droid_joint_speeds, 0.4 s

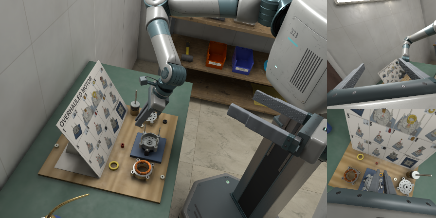R joints 76 40 -107 122 -136 82 111, 551 -205 959, 37 -13 -92, -33 -94 0, 14. L joints 29 27 24 143 -85 85 -15, 460 189 1391, 48 -87 -7, -85 -45 -27, 128. Torso joints 876. Base. Camera 840 540 1783, -34 -65 -68, -93 35 13

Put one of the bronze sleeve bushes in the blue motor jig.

[0.08, 0.01, -0.08, 0.23, -0.07, -0.15, -0.44, 1.00, 0.00, 0.00, 0.00, 0.00, 0.00, 0.00, 0.00, 0.00, 0.001, 0.000, 0.000, 0.000]
